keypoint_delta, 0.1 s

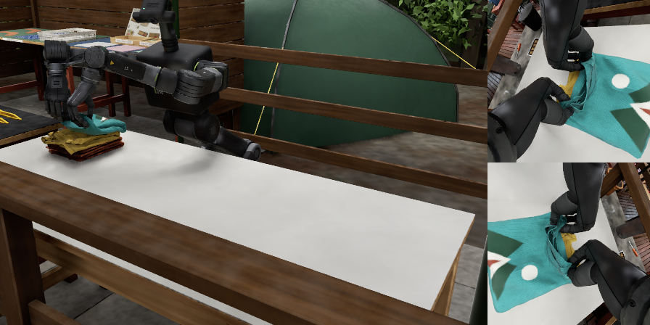R -610 476 1648, -5 97 25, 18 26 -95, 0, tips 11 49 120, 17 58 125, 3 61 127, -12 53 122, -27 54 109. L -516 478 1586, 25 96 10, 90 -26 34, 2, tips 14 -43 122, 16 -60 125, 4 -59 125, -13 -54 122, -27 -55 109. Base. Camera 600, 0 36 93, 100 -1 0

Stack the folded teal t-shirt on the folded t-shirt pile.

R497505491498498506498499507t509526485i503480491m502486494r500500499l500500500 L495505494500499500509497503t506470482i503522491m500510495r500501500l500500500 B500500500
